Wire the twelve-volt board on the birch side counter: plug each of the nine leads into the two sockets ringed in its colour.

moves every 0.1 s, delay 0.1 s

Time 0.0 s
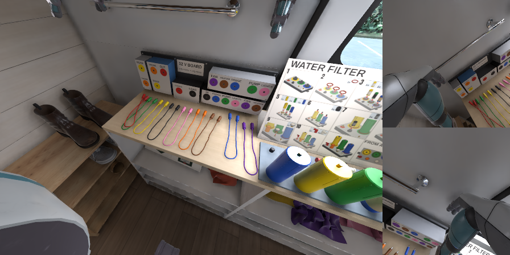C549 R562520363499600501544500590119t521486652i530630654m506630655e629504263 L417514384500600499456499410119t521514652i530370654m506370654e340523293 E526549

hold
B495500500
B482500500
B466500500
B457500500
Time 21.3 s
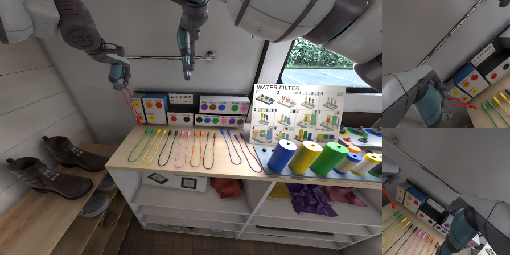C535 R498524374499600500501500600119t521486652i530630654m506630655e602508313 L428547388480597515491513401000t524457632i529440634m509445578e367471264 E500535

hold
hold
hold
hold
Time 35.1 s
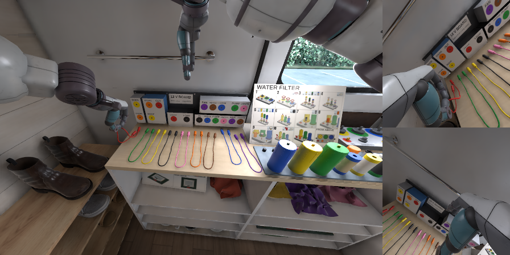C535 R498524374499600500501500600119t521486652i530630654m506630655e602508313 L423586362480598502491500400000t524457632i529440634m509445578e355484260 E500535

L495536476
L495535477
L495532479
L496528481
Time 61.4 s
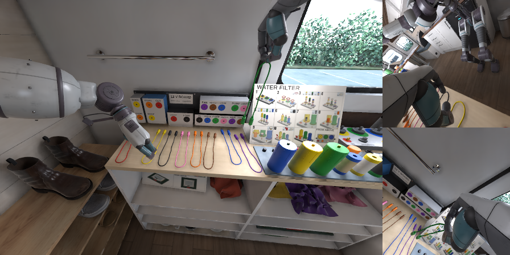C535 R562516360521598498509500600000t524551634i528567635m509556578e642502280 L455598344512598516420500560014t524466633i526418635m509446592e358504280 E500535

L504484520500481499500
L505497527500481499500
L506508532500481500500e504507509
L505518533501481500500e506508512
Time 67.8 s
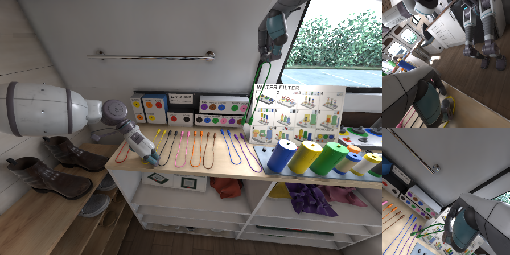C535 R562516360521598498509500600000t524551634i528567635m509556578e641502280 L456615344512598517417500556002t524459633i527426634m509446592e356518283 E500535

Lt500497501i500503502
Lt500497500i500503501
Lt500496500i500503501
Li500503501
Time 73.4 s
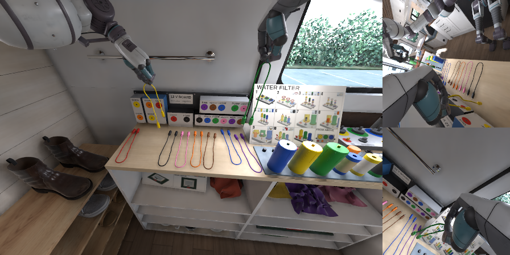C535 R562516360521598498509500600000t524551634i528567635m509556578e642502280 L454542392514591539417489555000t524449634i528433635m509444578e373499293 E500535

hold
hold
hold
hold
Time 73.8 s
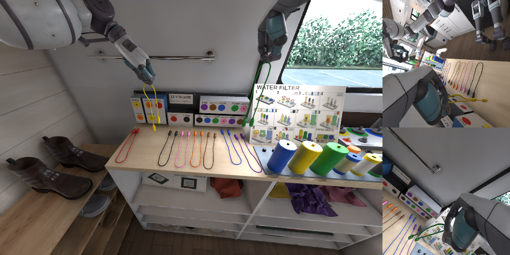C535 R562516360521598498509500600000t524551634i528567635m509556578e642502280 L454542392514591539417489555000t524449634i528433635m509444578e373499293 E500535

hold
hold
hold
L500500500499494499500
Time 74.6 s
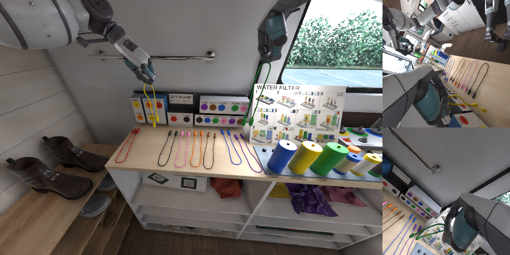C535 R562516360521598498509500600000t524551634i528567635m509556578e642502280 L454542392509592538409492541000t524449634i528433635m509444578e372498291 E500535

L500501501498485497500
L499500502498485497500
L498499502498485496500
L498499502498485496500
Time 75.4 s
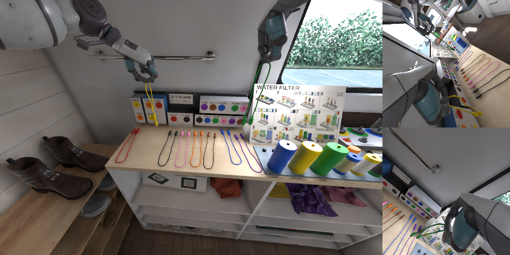C535 R562516360521598498509500600000t524551634i528567635m509556578e642502280 L453543394502594534400503497000t524449634i528433635m509444578e366494284 E500535

L498499502499485496500
L498500502499485496500
L498499503500485496500t501494497
L498500503500485496500
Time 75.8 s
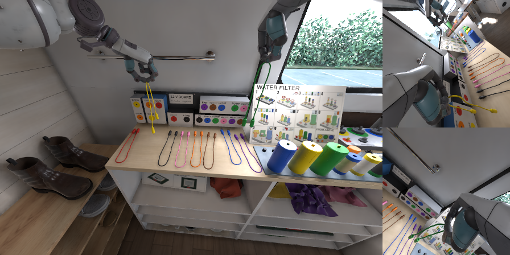C535 R562516360521598498509500600000t524551634i528567635m509556578e642502280 L452542395500595532403508478000t524449634i528433635m509444578e365492281 E500535

L498500502500485496500
L498500502500485496500
L498499502501486496500
L498499502501486496500
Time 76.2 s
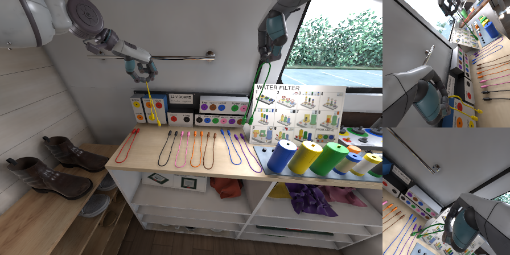C535 R562516360521598498509500600000t524551634i528567635m509556578e642502280 L451542396498595532411513456000t524449634i528433635m509444578e365486276 E500535

L499500502501485497500e509475489
L499500502501485497500
L499500502501485497500
L498500502502485496500t501493496i501506497e516471490
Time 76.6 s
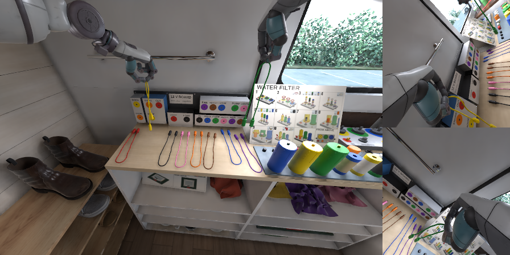C535 R562516360521598498509500600000t524551634i528567635m509556578e641502280 L450542397496595532422517440000t524449634i528433635m509444578e367479273 E500535

L498500502502485496500t501494497i501505498e517472490
L499500502502485497500t501493496i501506497e519474492
L499500502502485497500t501492495e521474493
L500500501502484497500t501491495i501508496e522474494
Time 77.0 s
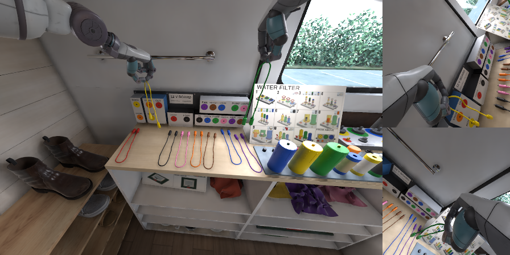C535 R562516360521598498509500600000t524551634i528567635m509556578e642502280 L449542398494594534437523426000t524449634i528433635m509444578e374468269 E500535

L500499500502484497500i501507496e518480496
L500500500502485497500e510491499
L499500501503485497500t502490494i502508495e499503503
L500501501503485497500t502489494i502509495e492512506
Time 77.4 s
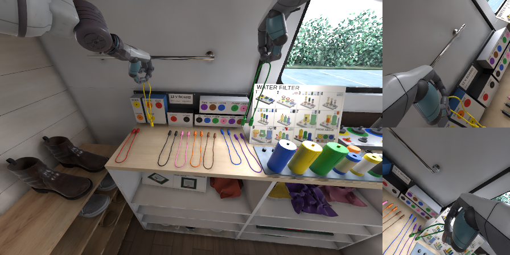C535 R562516360521598498509500600000t524551634i528567635m509556578e641502280 L449542398491593535455527415000t524449634i528433635m509444578e380461268 E500535

L500500501503484497500e489517509
L500500501503484498500e489519511
L501499501503485498500e492518512
L501500500504485498500t501489493e495516513
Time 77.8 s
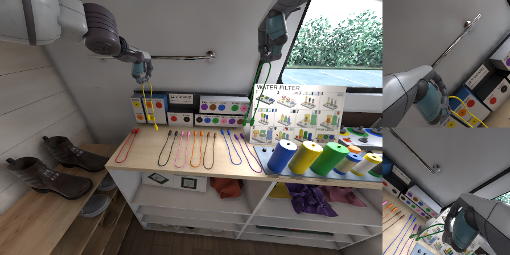C535 R562516360521598498509500600000t524551634i528567635m509556578e642502280 L449542399486592536479533408000t525449635i529433636m509444578e376468272 E500535

L501501499504486498500e496515512
L500506500503491499500e496515512
L500512500e494517510
L500516500t501490494i500508495e492519509
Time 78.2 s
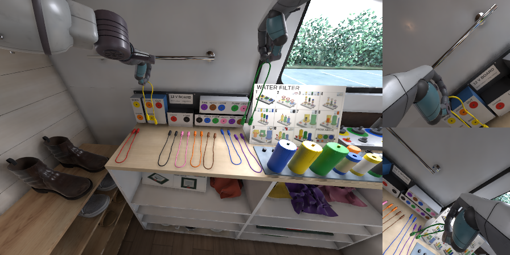C535 R562516360521598498509500600000t524551634i528567635m509556578e641502280 L449544399483591538492537407000t525449634i529433636m509444578e374473276 E500535

L500518500t500493496i499505497e494517508
L499516500t501494497i500505498e497512507
L500512500
L500506500
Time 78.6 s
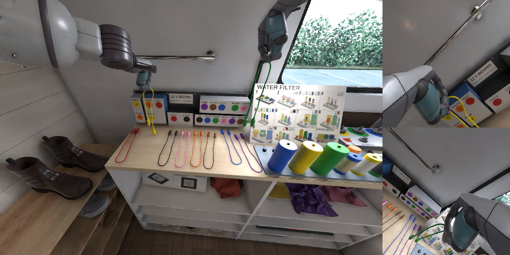C535 R562516360521598498509500600000t524551634i528567635m509556578e642502280 L449550398483591537492537407000t524449635i528433636m509444578e372479278 E500535

Lt501494496
L500500500
hold
hold
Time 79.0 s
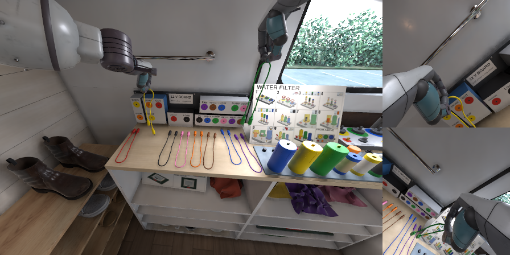C535 R562516360521598498509500600000t524551634i528567635m509556578e642502280 L449551398483591538492537407000t524450635i528434636m509444578e371480279 E500535

hold
hold
hold
hold
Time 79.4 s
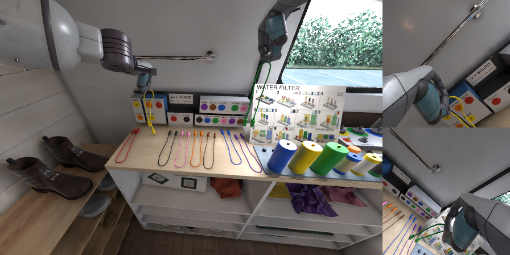C535 R562516360521598498509500600000t524551634i528567635m509556578e641502280 L449551398483591538492537407000t524450635i528434636m509444578e371480279 E500535

hold
hold
L500498498498500500500
L499496496497500501500
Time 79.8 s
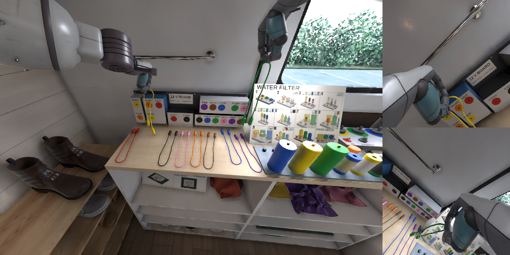C535 R562516360521598498509500600000t524551634i528567635m509556578e642502280 L449551398483591537492536407000t524450635i528434636m509444578e372480279 E500535

L499494494496500501500
L499495493496500500500
L499495494496500500500
L498496495
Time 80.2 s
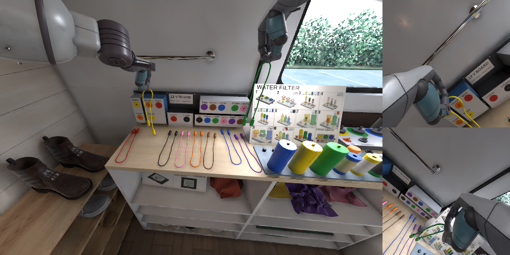C535 R562516360521598498509500600000t524551634i528567635m509556578e641502280 L448550396482593533491531405000t524450635i528434636m509444578e372478278 E500535

L499497498
L499500501
L499500504501499500500
L498501506502499500500
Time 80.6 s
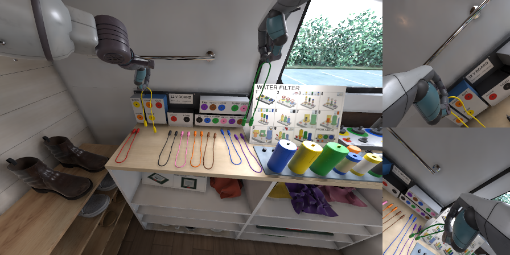C535 R562516360521598498509500600000t524551634i528567635m509556578e642502280 L448549396482593532492531405000t524450635i528434636m509444578e372477277 E500535

L498500507502500500500
L497500508502500500500
L497499508502500500500
L497500507502500500500
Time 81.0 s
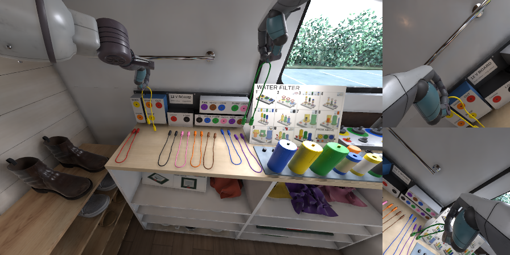C535 R562516360521598498509500600000t524551634i528567635m509556578e642502280 L447549398482592534492533406000t524450635i528434636m509444578e372478278 E500535

L498500507502500500500
L498500507502500500500
L498500506502500499500
L499500504502500499500
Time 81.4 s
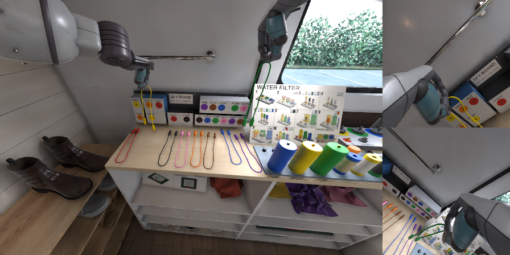C535 R562516360521598498509500600000t524551634i528567635m509556578e641502280 L446549401482592536492535407000t524450635i528434636m509444578e372479279 E500535

L499500502502500500500
L500500500502500500500
L500500500502500500500
L500501500502500500500
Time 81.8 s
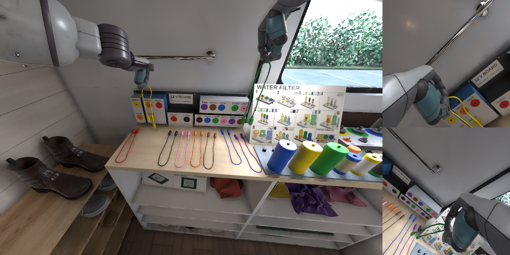C535 R562516360521598498509500600000t524551634i528567635m509556578e641502280 L445549402483591538492538408000t524450635i528434636m509444578e372480279 E500535

L499505500
L499510499
L496515496499500500500
L494519493497500500500
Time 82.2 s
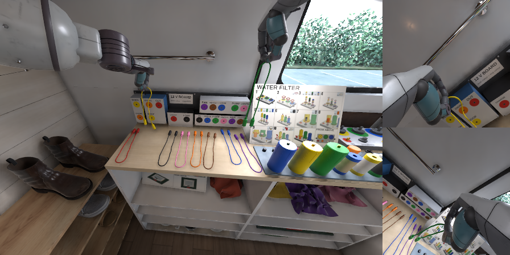C535 R562516360521598498509500600000t524551634i528567635m509556578e641502280 L445551402483590540492539408000t524450635i528434636m509444578e371481279 E500535

L492521490495500500500
L492522487494501501500
L492521480492500501500
L492521472490500501500
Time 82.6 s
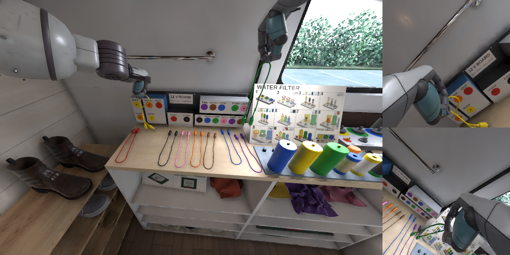C535 R562516360521598498509500600000t524551634i528567635m509556578e642502280 L442561396482593532492531405000t524450635i528434636m509444578e368483278 E500535

L492521465489500501500t501493496
L492521462488500501500t501492496i501506497
L493521461487500501500t501491495i501507496e489502488
L493522462487500501500t501490494i501508495
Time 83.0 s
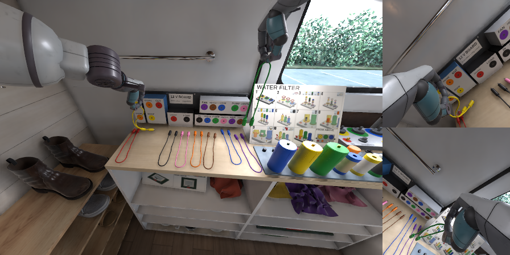C535 R562516360521598498509500600000t524551634i528567635m509556578e642502280 L439569382481596519491518402000t524450635i528434636m509444578e365483274 E500535

L493524463488500501500t502489494
L493526464490500501500t502488493i502510494
L494530466493500501500
L494533468495499500500
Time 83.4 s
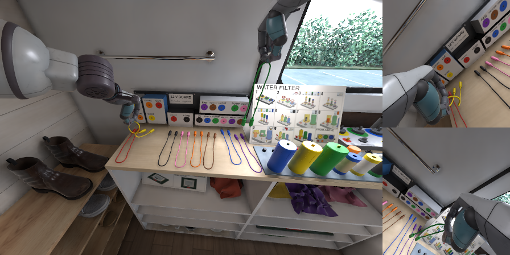C535 R562516360521598498509500600000t524551634i528567635m509556578e642502280 L436581365479598505491503400000t524449635i528434636m509444578e359486269 E500535

L494536470497499500500t502491495i502507496
L494537472t501494496i501505497
L495537473
L495536474
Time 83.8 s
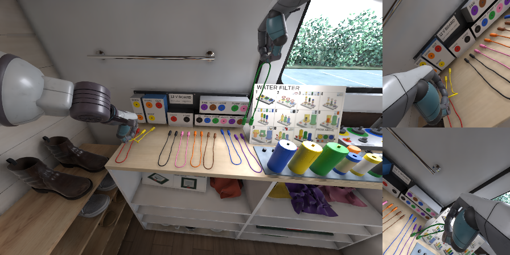C535 R562516360521598498509500600000t524551634i528567635m509556578e642502280 L433595353479598502491500400000t524450635i528434636m509444578e354493267 E500535

L495534477
L496530480
L497527483
L497523486
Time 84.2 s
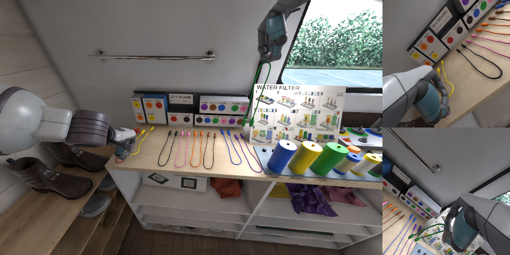C535 R562516360521598498509500600000t524551634i528567635m509556578e642502280 L432607345479598502491500400000t524450635i528434636m509444578e351499266 E500535

L498518489
L499512493i501504498m500500501
L499506497t501499498i500499499m500501504
Lt501510499i499489500m500502509
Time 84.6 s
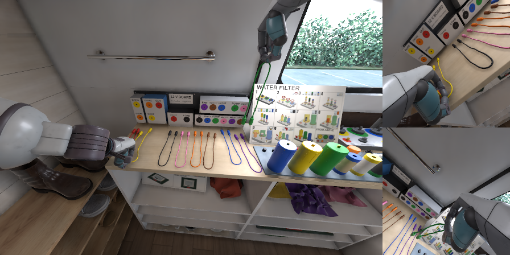C535 R562516360521598498509500600000t524551634i528567635m509556578e642502280 L431613341479598502491500400000t524450635i528434636m509444579e349503267 E500535

L500500500t501517499i498483500m500499510
Lt500517500i498485500m500501510
Lm499500507
hold
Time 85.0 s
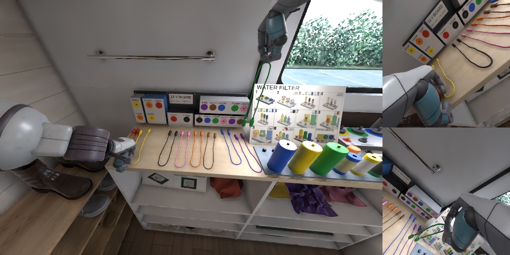C535 R562516360521598498509500600000t524551634i528567635m509556578e642502280 L431614341479598502491500400014t524466633i526417635m509446591e349503267 E500535

Lt500501500m500500501
L500499500
L500495500
L500490500
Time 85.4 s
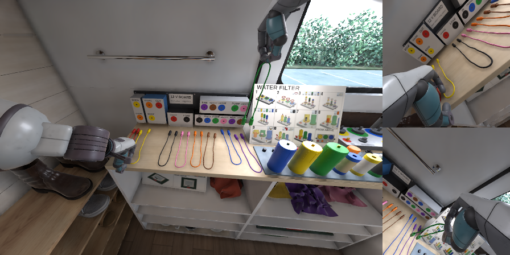C535 R562516360521598498509500600000t524551634i528567635m509556578e642502280 L431613341479598502491500400016t524468633i526416635m509446593e349503266 E500535

L500485500
L500483500
L500482500e497495491
L500483500
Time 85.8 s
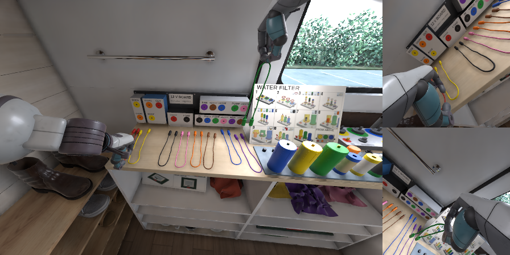C535 R562516360521598498509500600000t524551634i528567635m509556578e641502280 L431606341479598502491500400016t524468633i526416635m509446593e348501263 E500535

L500487500
L500491500
hold
L500498500
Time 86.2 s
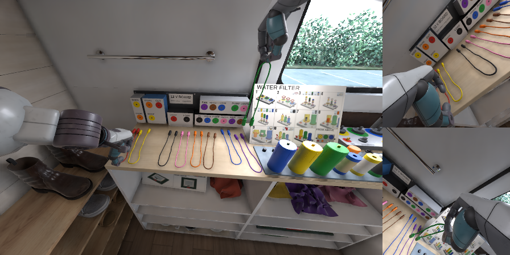C535 R562516360521598498509500600000t524551634i528567635m509556578e641502280 L431602341479598502491500400016t524468633i526416635m509446593e348499261 E500535

hold
hold
hold
hold
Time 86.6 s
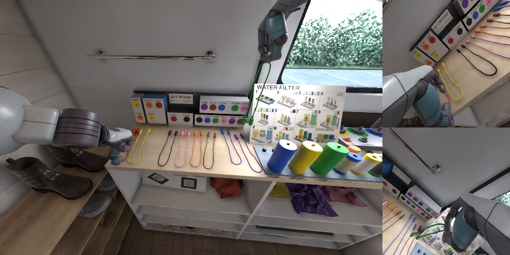C535 R562516360521598498509500600000t524551634i528567635m509556578e642502280 L431602341479598502491500400016t524468633i526416635m509446593e348499261 E500535

hold
hold
hold
hold
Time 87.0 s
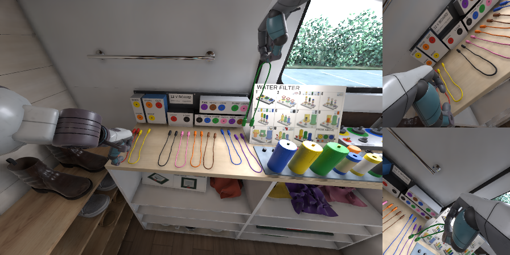C535 R562516360521598498509500600000t524551634i528567635m509556578e641502280 L431602341479598502491500400016t524468633i526416635m509446593e348499261 E500535

hold
hold
L508501499500502500500t500498500i500502500
L517502499500504500500t500497499m500500499
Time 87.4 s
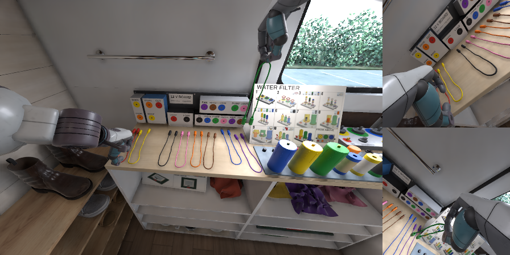C535 R562516360521598498509500600000t524551634i528567635m509556578e642502280 L431602341479598502491500400016t524468633i525416635m509446593e348499261 E500535

L529502498500507500500t500499500i500501500m499500500
L539502498500509500500t500498499i500502499m500500499
L547503498500511500500t501495498i501505498m500500497
L551504498500512500500t500501500i500501500m500500501
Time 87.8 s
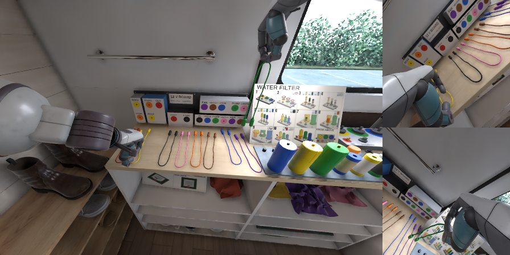C535 R562516360521598498509500600000t524551634i528567635m509556578e641502280 L446603340479598504479500402011t524464632i526419634m508446591e357494272 E500535

L552504497500513500500t500502501i500498501
L553503497500513499500m500500502e529497533
L553503497500513499500e524512533
L552504497500513499500e518523532
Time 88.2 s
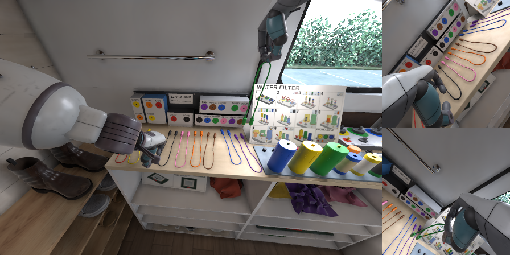C535 R562516360521598498509500600000t524551634i528567635m509556578e641502280 L468604339480598508462500408014t524466633i526418635m508446593e370493287 E500535

L551504497500513499500e516535532
L550504497500512499500e517534531
L547504497500511499500e516532528
L542503498500510499500e514533524
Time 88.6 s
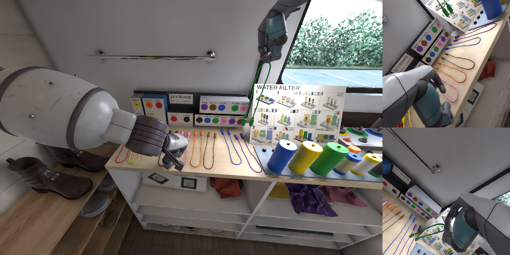C535 R562516360521598498509500600000t524551634i528567635m509556578e642502280 L486606338482598511448499415014t524466633i526418635m508446593e376503297 E500535

L532502499500508499500e511532518
L523501499500506499500e508519512
L516501499501504499500e507508508
L512501499501503500500e507501506
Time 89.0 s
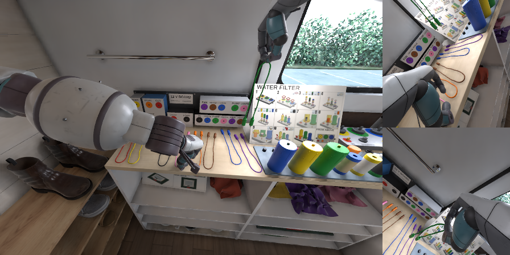C535 R562516360521598498509500600000t524551634i528567635m509556578e642502280 L499607337483598512439499420014t524466633i526418635m508446593e382513305 E500535

Re500498499 L508500500500502500500e505501504
L503500500e500501501
Le498499499
hold
